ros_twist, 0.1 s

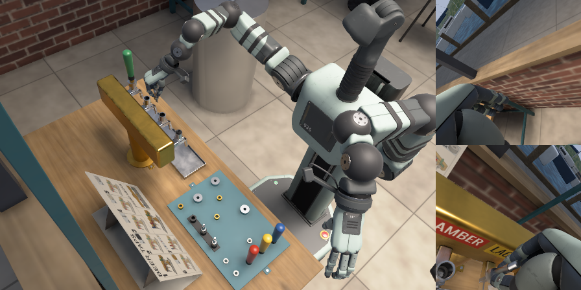R 466 -454 308, -1 1 -100, 90 -44 -1, 0, tips 12 32 104, 13 49 105, 6 38 53, -8 36 46. L 498 301 543, 1 0 -100, -66 -75 -1, 81, tips 13 10 103, 18 -89 104, 3 -89 105, -11 -90 102. Base. Camera 862 337 1237, -39 -43 -81, -80 60 7

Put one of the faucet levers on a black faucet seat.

right_twist: {linear: {x: 0.027, y: -0.172, z: 0.006}, angular: {x: -0.02, y: -0.05, z: -0.32}}
right_gripper: {position: 0.000}
right_thumb: {thumb_x: 0.000, thumb_y: 0.000, thumb_z: 0.000}
right_index: {index_x: 0.000, index_y: 0.000, index_z: 0.000}
right_middle: {middle_x: 0.000, middle_y: 0.000, middle_z: 0.000}
right_ring: {ring_x: 0.000, ring_y: 0.000, ring_z: 0.000}
left_twist: {linear: {x: 0.000, y: 0.000, z: 0.000}, angular: {x: 0.00, y: 0.00, z: 0.00}}
left_gripper: {position: 0.081}
left_thumb: {thumb_x: 0.000, thumb_y: 0.000, thumb_z: 0.000}
left_index: {index_x: 0.000, index_y: 0.000, index_z: 0.000}
left_middle: {middle_x: 0.000, middle_y: 0.000, middle_z: 0.000}
left_ring: {ring_x: 0.000, ring_y: 0.000, ring_z: 0.000}
cmd_vel: {linear: {x: 0.000, y: 0.000}, angular: {z: 0.00}}
